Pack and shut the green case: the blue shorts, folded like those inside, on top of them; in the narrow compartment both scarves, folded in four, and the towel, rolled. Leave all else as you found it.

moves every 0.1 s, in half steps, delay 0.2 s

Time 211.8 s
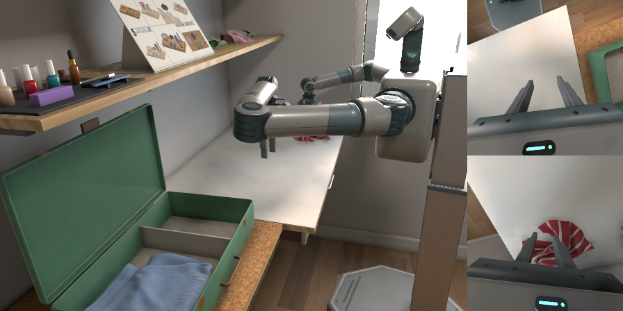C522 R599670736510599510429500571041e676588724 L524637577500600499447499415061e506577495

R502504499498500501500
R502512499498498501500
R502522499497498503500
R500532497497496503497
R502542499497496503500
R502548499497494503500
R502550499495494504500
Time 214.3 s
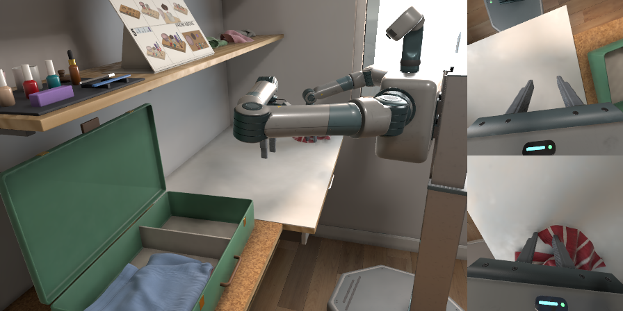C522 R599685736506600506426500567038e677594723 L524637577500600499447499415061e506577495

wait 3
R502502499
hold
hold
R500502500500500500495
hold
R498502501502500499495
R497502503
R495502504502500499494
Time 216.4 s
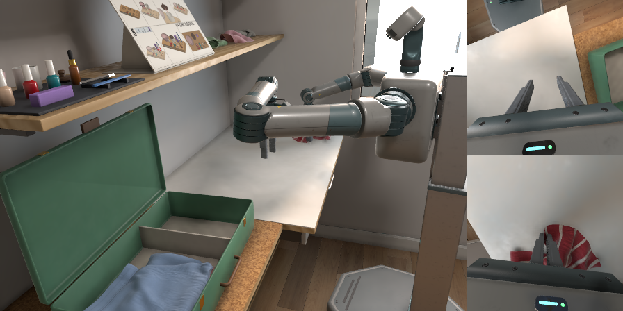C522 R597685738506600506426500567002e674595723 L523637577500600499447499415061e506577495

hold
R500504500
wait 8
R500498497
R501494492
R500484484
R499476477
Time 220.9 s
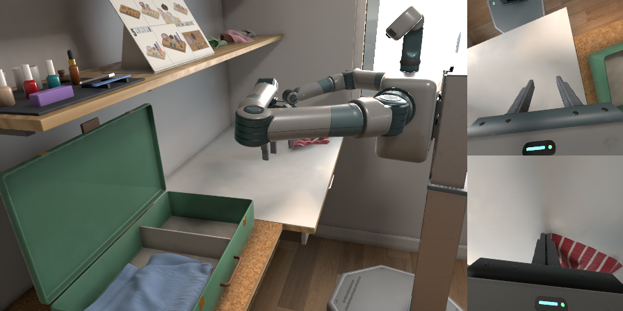C522 R564679706500600499490501599001e647596719 L524637574502600502447503415058e507578489

R413498448501528502500 L505498493
R415496447501528502500 L505500493502500499500
R418496444500526500500
R421496441500520500500e411502452 L503500495503500500500
R424498439500514500500e415502449 L503498495
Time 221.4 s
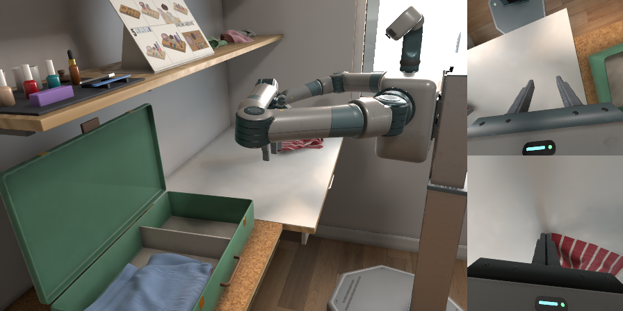C522 R547679696500600500509500600001e629598713 L525637573503600503447504416058e507578488

R426498435501504502500e419500448 L503498495
R426498429501496502500 L505500493502500499500
R425498425501490502500
R426498423500486500500 L505500496
R431498422500484500500 L505498496502500499500
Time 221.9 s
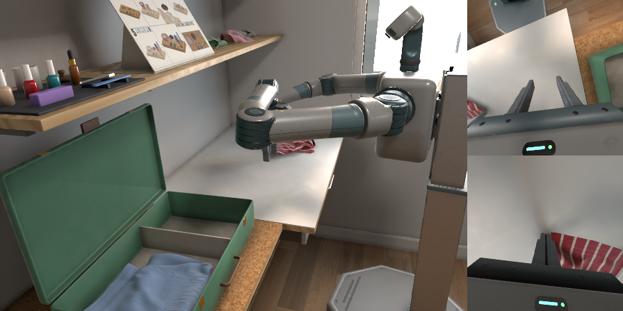C522 R531679684501600500517500598001e613598703 L525638572503600504447505416058e508578486

R441498425498484501500 L505498496
R456498430500484503500 L505498496
R469498437500482503500 L505498496502500499500
R482498445501478502500 L505498496
R493498448500474500500 L505500496502500499497
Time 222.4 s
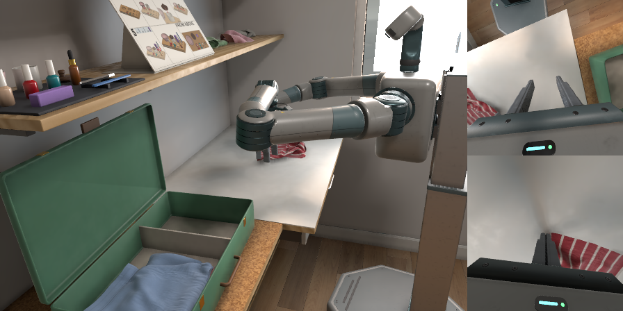C522 R518679669501600500507500600001e599599691 L525638571504600505447506416058e508579485

R498498452500470500500 L505500496
R502498453498468501500 L505500496503500500500
R505498454498468501500 L505498496
R506498455500468500500 L505498496
R509498455500468500500 L505498496
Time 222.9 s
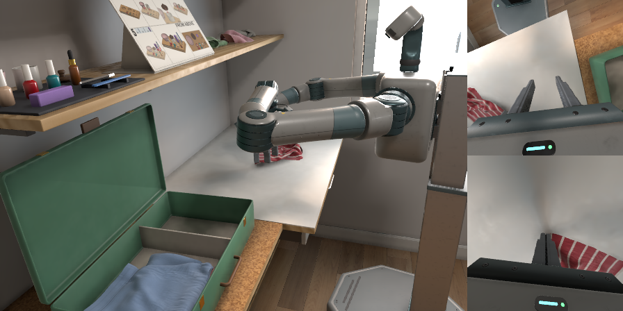C522 R515679658500600500490500599001e595599687 L526638570504600506447508416055e508579483

R510498457499466498500 L505498496502500499500
R512498458499466498500 L505498496
R513498463499466498500 L505498496
R514498464500468500500 L505500496
R515498469500468500500 L505500496502500499500
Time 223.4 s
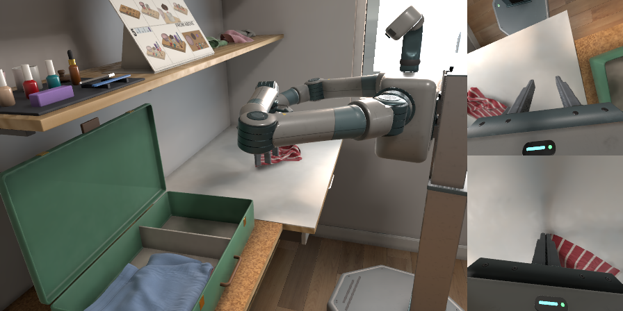C522 R517679650500600500468500595001e593599685 L526638569505600508447509416055e509580481

R516498470500468500500 L505500496
R518498474500468500500 L505498496
R519496476500468500500 L505498496
R520498480498466501500
R521498485498466501500 L506498498502500499500
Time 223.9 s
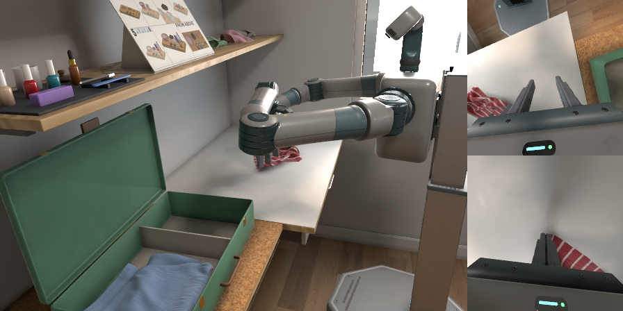C522 R519679643501600500448500585001e593599684 L526639568505600508447510416055e509580480

R522498489500466500500 L505498496
R523498493500468500500 L505498496
R525498492500468500500 L505500496503498500500
R528498492500468500500 L505500496
R530498492499468498500 L505500496
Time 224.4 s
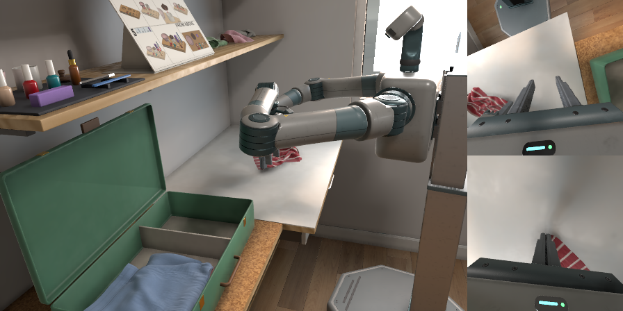C522 R523679640500600500430500571001e594598686 L527639568506599509447511416055e510580478

R532498494499468498500 L505498496502500499500
R534498494499468498500 L505498496
R536498493500466500500 L505498496
R538498492500466500500 L505498496502500499497
R539498493500466500500 L505498496
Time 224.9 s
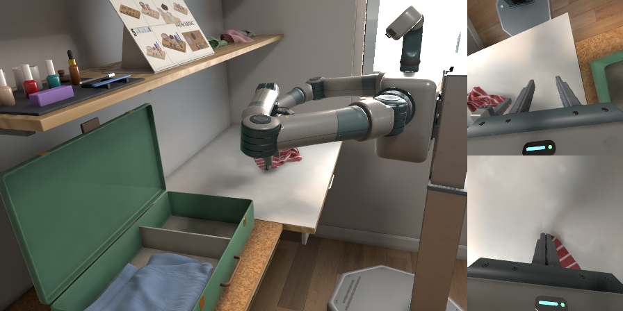C522 R528679639501600500416501554001e596598688 L527639567506599511448512416055e511581477

R542498493500468500500 L505500496
R542498493500468500500 L505500496
R543498492500468500500 L505500496
R544498493499468498500 L505498496502500499500
R547498494499468498500 L505498496
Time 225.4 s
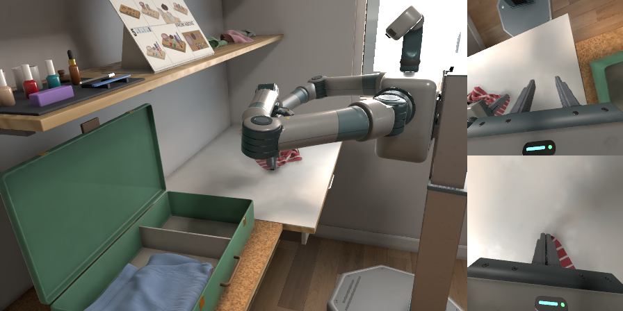C522 R535679637500600500406500534001e599598692 L527639566507599511448513416052e511581475

R547498494499466498500 L505498496
R547498494500466500500 L505500496
R549498495500466500500 L505500496
R551498498500468500500 L505500496503500500500
R554498504500468500500 L505498496
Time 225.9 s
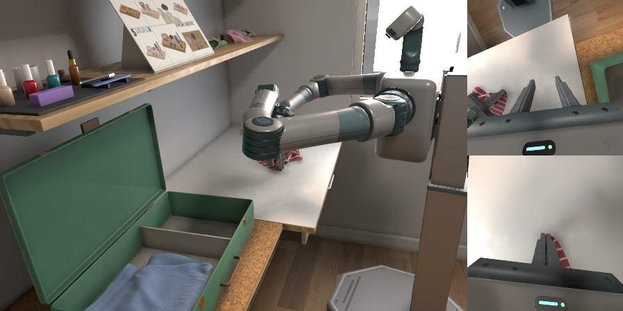C522 R544679636501600500401500512001e603597695 L527639565508599512448514416052e512581474

R557498512500468500500e531490526 L505498496
R560498517500468500500 L505498496502500499500
R563498525499468498500 L505498496
R567500529499468498500 L505498496
R570500535499466498500 L505498496
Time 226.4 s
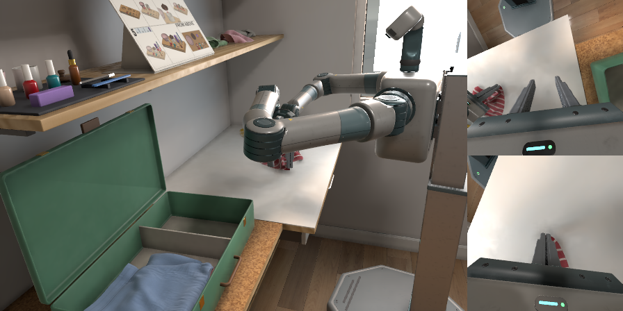C522 R554679637500600500401500490001e609596700 L528639564508599513448515416052e513582472

R574500540500466500500 L505498496502500499500
R572498541500468500500 L505500496
R553498531502478499500
R531498518
hold
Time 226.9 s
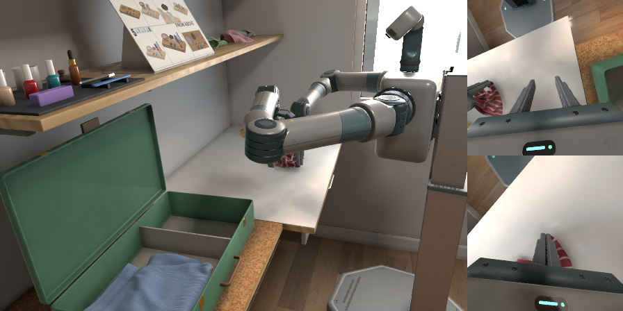C522 R567679644500600500405500468001e620595708 L528639563509599514448517416052e513582470

R504498502500498500500
hold
hold
hold
hold
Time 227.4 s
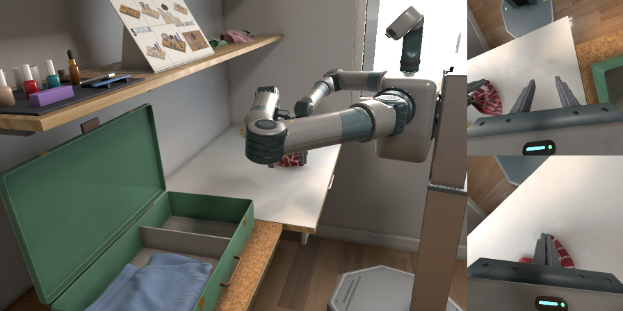C522 R571679646500600500407500462001e623594710 L528640563509599514448517416052e513582470

R503500500
R504500502
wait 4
R519500510500492500500 L502496499
R535500520498484501500 L503496497501500502500
R542500525498482501500 L503496497
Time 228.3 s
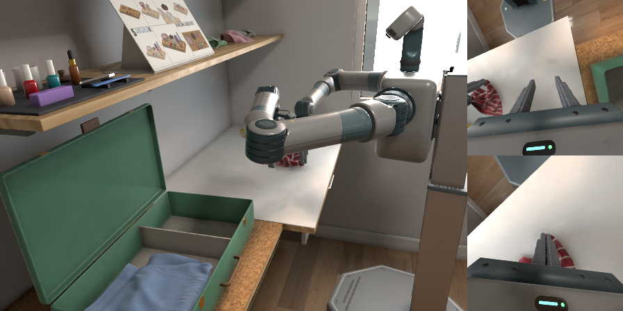C522 R571679647500600500407500462001e624594710 L528640563509599514448517416052e513582470

R538498523500484500500
R526498515
L502500499
hold
hold
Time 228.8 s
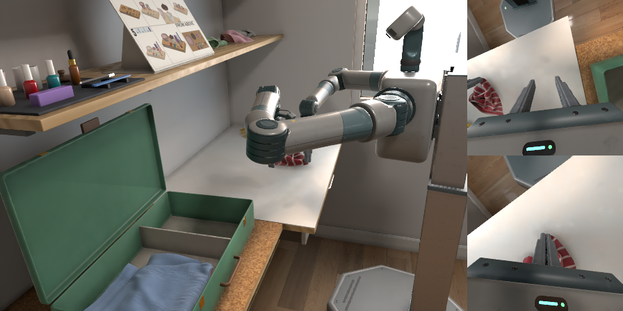C522 R577679650500600500411500454001e631594714 L529639563509599515448517416052e514582469

hold
hold
L502500514501504502500
L499506530501508502497
L497512555503514503500
L497520576502518506500
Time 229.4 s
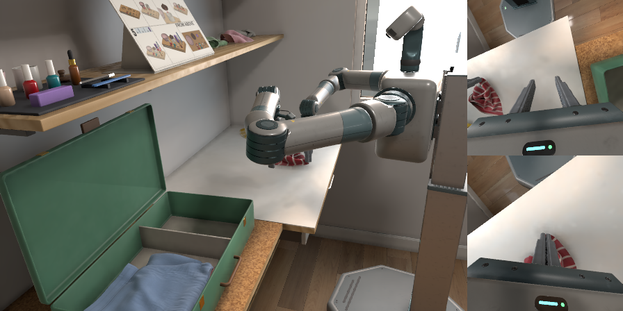C522 R578679651500600500412500453001e631594714 L528640563509599515448517417052e514583469

R503500500 L495524599504524507500e464510599
L495530615504528507500e464510618
L495530623505530509500
L493532627505530509497
L494532629506530510500
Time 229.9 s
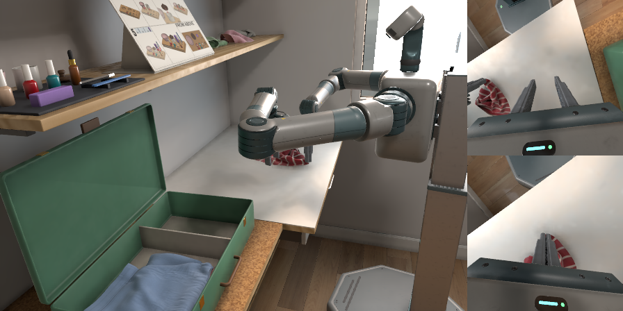C522 R578679651500600500412500453001e631594714 L527644578508599515437517424049e508584484

L494532629506530510500
L494534629506532510500
L494532629506532510500
L492532628506532510500
L493532627506530510496e508516617
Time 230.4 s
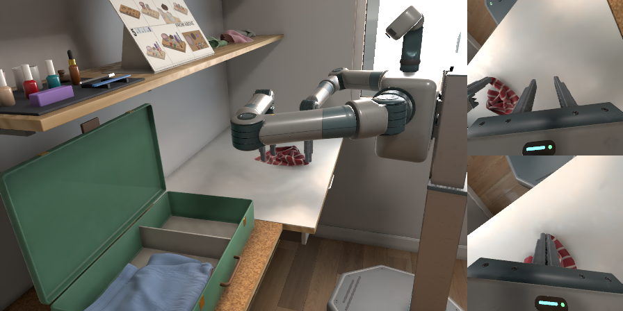C522 R578679651500600500412500453001e631594714 L525650603505598517421514440046e504588509

L493532627506530510500
L493532627505530512500
L493532630506532510500
L492532628506532510500
L492532628506532510500
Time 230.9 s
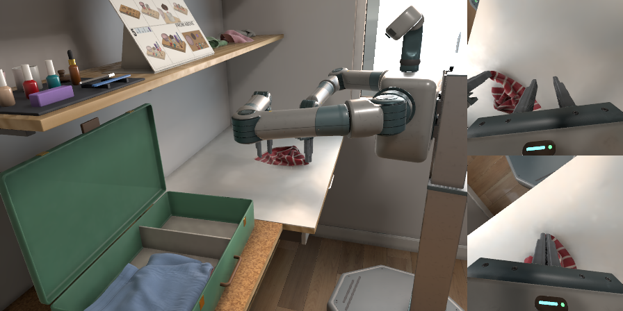C522 R578679651500600500412500453001e631594714 L523657629503598519410511459042e505591533

L492532628506532510497
L493532627506530510500
L492532626506530510500e553516618
L492528617506528510500
L492526604505526509500
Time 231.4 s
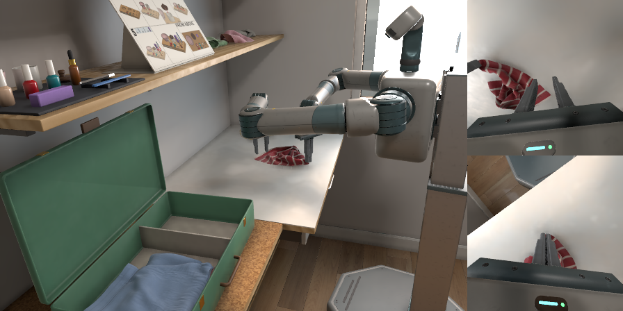C522 R578679651500600500412500453001e631594714 L521664655502598521402506480039e512596556

L493520585505520509500
L495514562505516506500
L497508537
hold
L498498504501502502500
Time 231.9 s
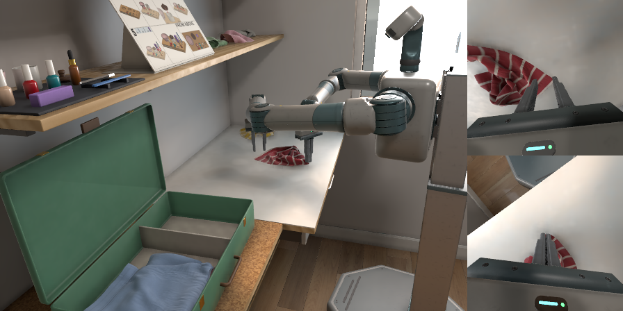C522 R578679651500600500412500453001e631594714 L520669675500597523400501496039e522598574

hold
hold
hold
hold
hold
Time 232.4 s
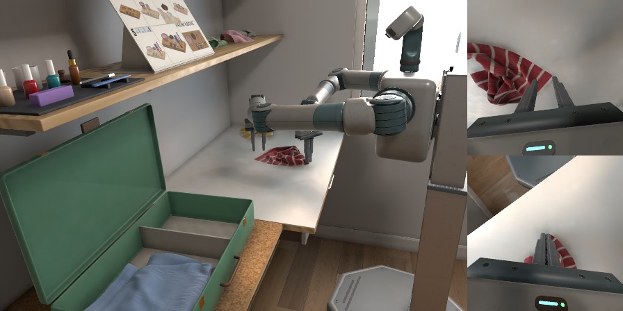C522 R578679651500600500412500453001e631594714 L520670677500597524400500499039e523598576

L500498494
L499496493
hold
hold
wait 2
L500504500
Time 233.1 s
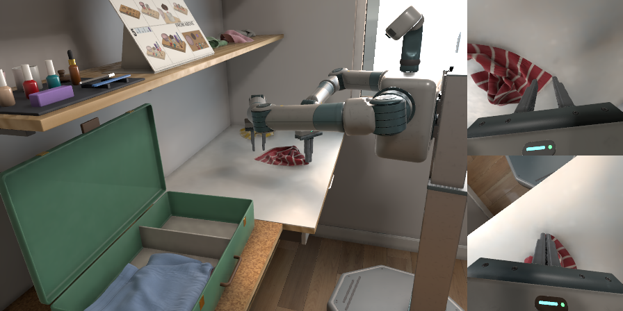C522 R578679651500600500412500453001e631594714 L519670677500597524400500499039e523598575

L500510503
L501522507
L499530511
L499540514
L499546517
L499546517
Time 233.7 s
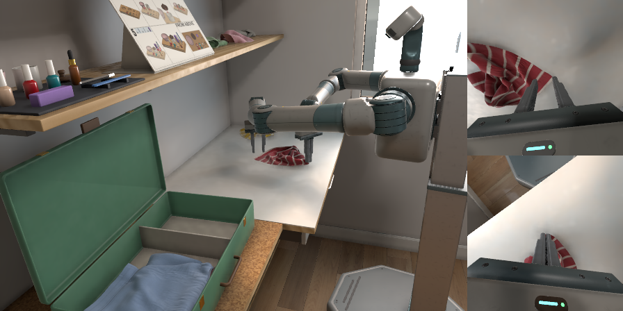C522 R578679651500600500412500453001e631594714 L519673678500597524400500499039e524600577

L499542517
L499532514501498502500
L499524508
L501514504
L500506500
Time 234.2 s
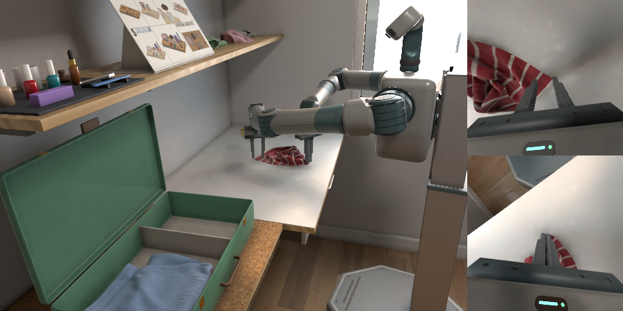C522 R578679651500600500412500453001e631594714 L519682682500597524400500498039e529605581

hold
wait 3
L500500497
L502502499
L502504499
L502504499
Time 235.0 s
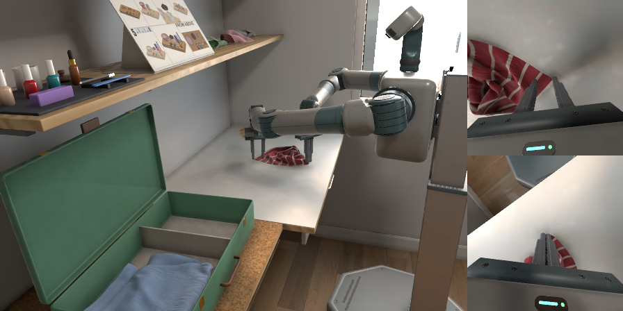C522 R578679651500600500412500453001e631594714 L519684683499597524400500498039e530607582

L502504499
L502504499
L502504499500500500497
L502504499500500500496
hold
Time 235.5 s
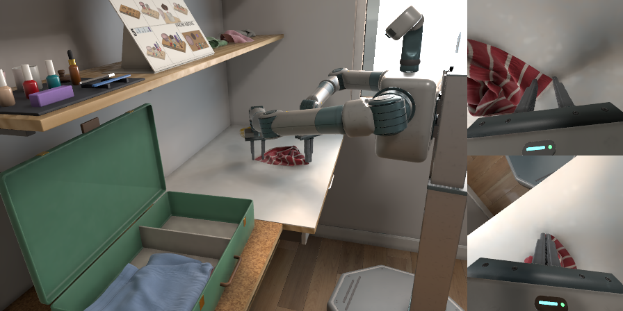C522 R578679651500600500412500453001e631594714 L519685683499597524400500498039e530607583

L500504497500500500503
hold
hold
hold
hold
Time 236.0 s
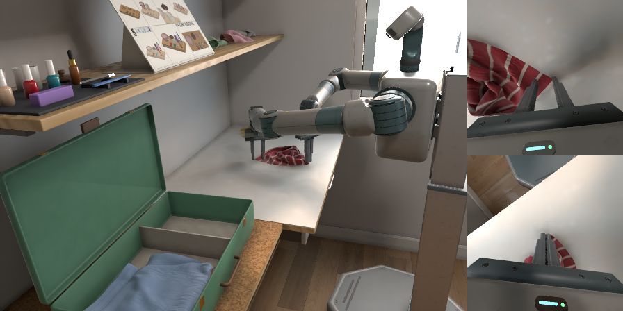C522 R578679651500600500412500453001e631594714 L519685683500597524400500498038e531607583

hold
L503502497501500502495
L506504498
L506504498500500500495
L509504498500500500500
L509504498500500500494
L510502497
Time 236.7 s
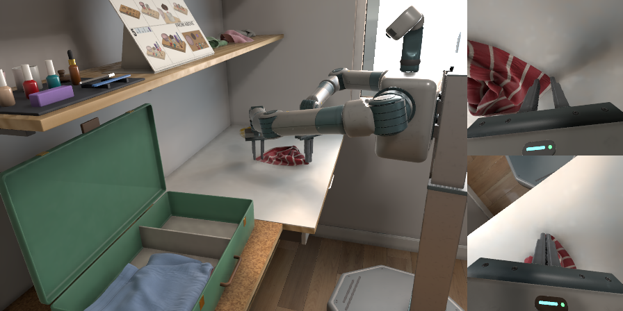C522 R578679651500600500412500453001e631594714 L519685683500597524400500498027e530607583

L510504497500500500495
L510504497
L510504497500500500495
L510504497
L510504497500500500497
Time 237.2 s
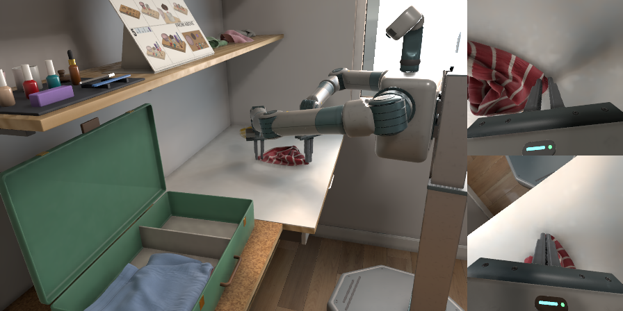C522 R578679651500600500412500453001e631594714 L521685683500597524400500498011e530608583

L510504497
L510504497500500500497
hold
L507504496
hold
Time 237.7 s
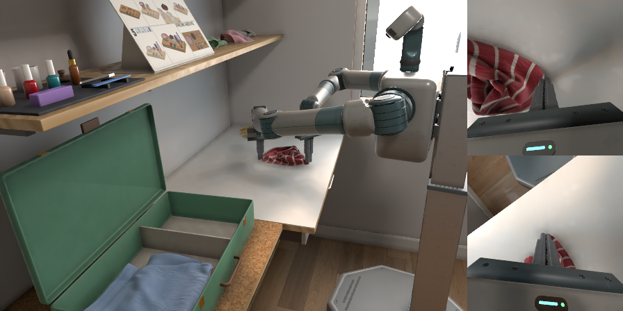C522 R578679651500600500412500453001e631594714 L522685684499597524400500498002e530608583

L505504496500502500497
hold
hold
hold
R500496497500504503500 L502502496499498498500
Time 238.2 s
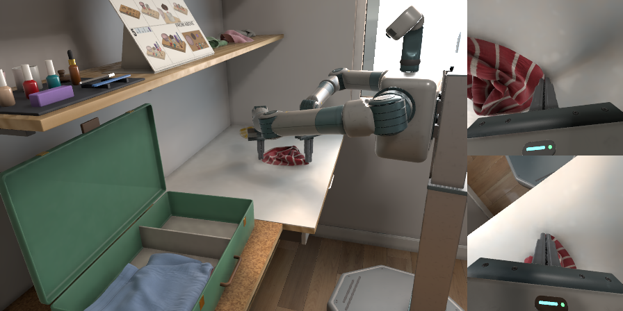C522 R578679651500600500412500453001e631594714 L522685684499597525400500499002e530608583

R500496497500508503500 L503500495496496498500
R500494497498516504500 L503496495493494495500
R500492497500522506500e504494502 L502490493492492494500
R500490497500528506500e508498503 L501484492489492493500
R499488498501532507500e508498503 L499478490488490492500
R500486497499534508500 L498476489486488493500
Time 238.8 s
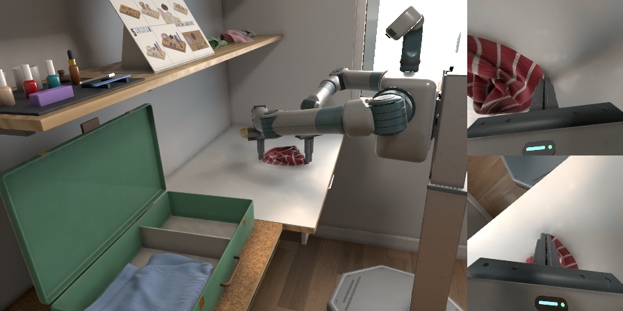C522 R578679651498600499408498460001e632594714 L523685683501598522400502496002e531607584

R500484497499536508500 L500474487488488492500
R500482497499536508500 L500474487486488493500
R500482497499538508500 L500472484487488490500
R500482497499538508500 L501474483485488492500
R500480497499538508500 L501472483485488492500
